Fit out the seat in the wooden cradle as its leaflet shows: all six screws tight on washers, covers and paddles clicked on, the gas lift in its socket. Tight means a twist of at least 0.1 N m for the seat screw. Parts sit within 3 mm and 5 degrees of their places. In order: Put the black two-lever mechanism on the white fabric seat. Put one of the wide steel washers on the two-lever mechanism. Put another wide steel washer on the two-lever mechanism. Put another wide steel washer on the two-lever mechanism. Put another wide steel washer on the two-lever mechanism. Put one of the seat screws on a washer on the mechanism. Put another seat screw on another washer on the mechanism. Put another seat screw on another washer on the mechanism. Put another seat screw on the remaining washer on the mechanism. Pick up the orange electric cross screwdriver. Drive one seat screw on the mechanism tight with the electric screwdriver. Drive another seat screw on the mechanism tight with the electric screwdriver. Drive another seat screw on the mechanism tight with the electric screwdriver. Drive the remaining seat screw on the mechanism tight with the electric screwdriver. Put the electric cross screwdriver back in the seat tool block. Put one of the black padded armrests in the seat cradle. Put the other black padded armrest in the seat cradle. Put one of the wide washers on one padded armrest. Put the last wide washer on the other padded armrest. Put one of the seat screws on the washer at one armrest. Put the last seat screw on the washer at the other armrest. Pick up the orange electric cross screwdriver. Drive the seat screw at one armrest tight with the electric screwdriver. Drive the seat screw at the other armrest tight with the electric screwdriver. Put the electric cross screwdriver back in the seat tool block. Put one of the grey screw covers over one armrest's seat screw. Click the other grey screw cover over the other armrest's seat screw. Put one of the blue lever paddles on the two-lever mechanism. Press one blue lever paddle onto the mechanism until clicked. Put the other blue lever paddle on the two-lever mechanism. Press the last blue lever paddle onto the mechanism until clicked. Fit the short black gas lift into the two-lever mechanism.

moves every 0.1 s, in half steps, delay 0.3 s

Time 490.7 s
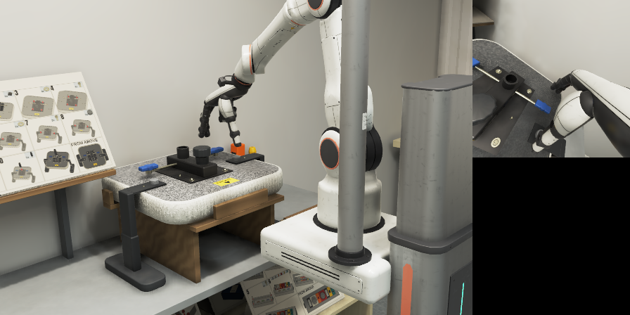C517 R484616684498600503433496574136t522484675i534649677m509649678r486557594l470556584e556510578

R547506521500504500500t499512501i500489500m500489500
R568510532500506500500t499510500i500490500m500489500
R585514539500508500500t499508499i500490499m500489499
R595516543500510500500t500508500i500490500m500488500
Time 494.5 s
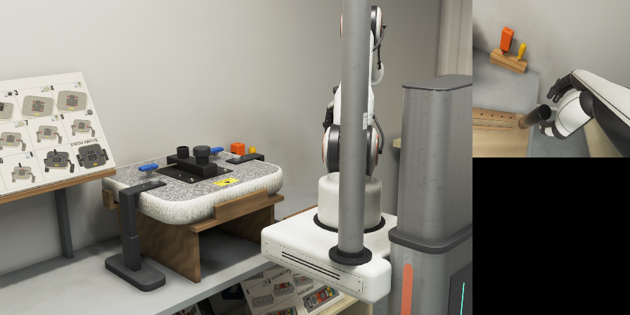C517 R590636737500600500462500593064t521524677i533609678m509609678r486557593l470556585e582530618

R500530497
R500514497
R500502497
hold
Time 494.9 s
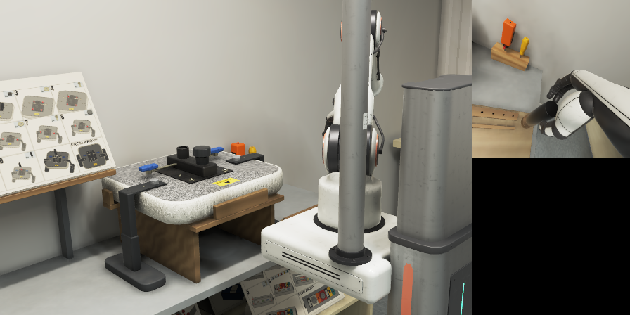C517 R590645737499600500462500592064t521524677i533609678m509609678r486557593l470556585e582533621

hold
Rt500503500i500497500m500498500
Rt500505500i500495500m500495500
Rt500505500
Rt500505500i500495500m500495500
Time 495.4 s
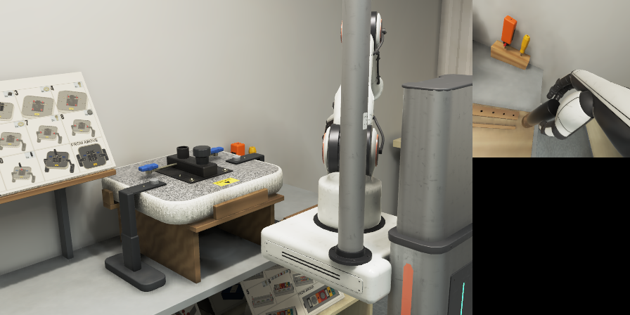C517 R590647737499600500462500593063t521524677i533609678m509609678r486557593l470556585e582533621

Rt500504500i500495500m500495500
Rt500504500i500495500
Rt500505500i500495500m500496500
Rt500505500i500495500m500496500
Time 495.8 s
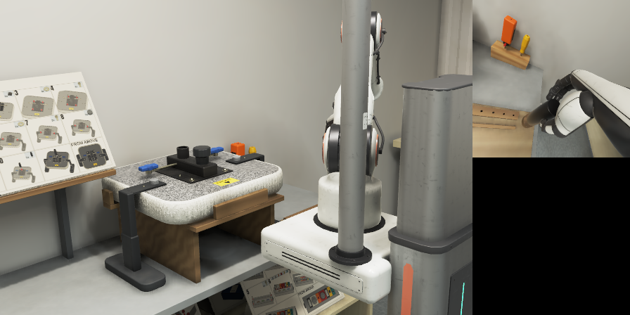C517 R590647737499600500462500593050t521531677i533602678m509602678r486557593l470556585e582533621

Rt500505500i500495500m500496500
Rt500500499i500495500m500495500
Rt500508498i500497499m500497499l500500499
Rt502524494i499491498m500491497r500500497l500500497
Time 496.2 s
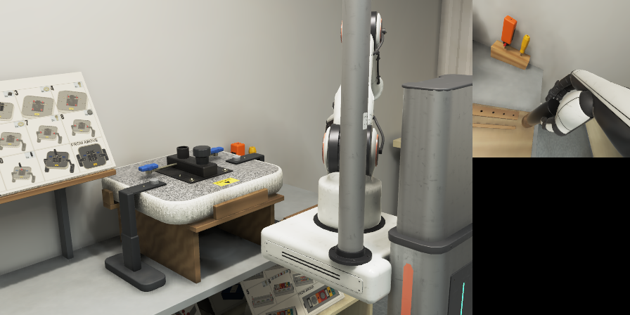C517 R590647737499600500462500593041t522535677i534596678m509597678r486557593l470556585e582533621

Rt503539488i498485495m500486494r500500496l501500496
Rt504541486i497481494m499482493r500500496l501501496
Rt504540486i497480494m499481492r500500496l501501496
Rt504540486r500500496l501501496
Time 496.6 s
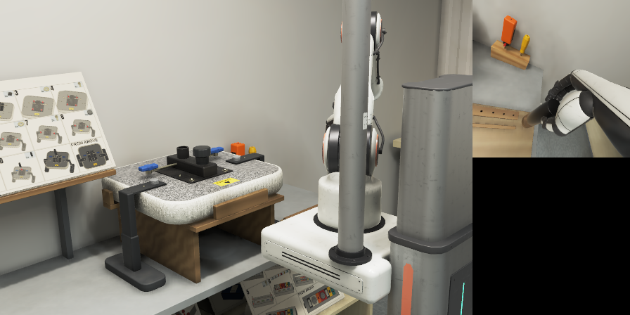C517 R590647737499600500462500593037t522537676i534595678m509596678r486557591l470556582e582533621

Rr500501496l500501497
Rr499501496l500501497
Rr499501496l500501497
hold
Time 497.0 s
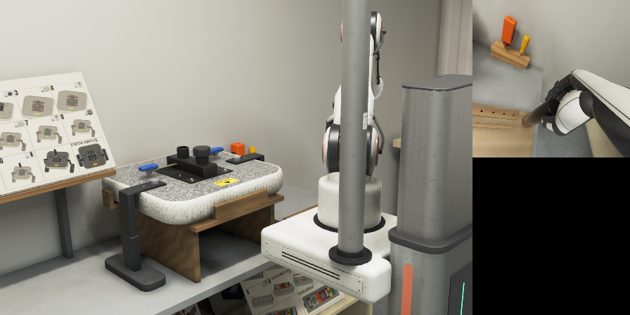C517 R590647737499600500462500593036t521538676i534595678m508596677r487557586l470557577e582533621

R500494497r500501497l500501497
R500490497
R500484500
R500476500r499502499l500501499
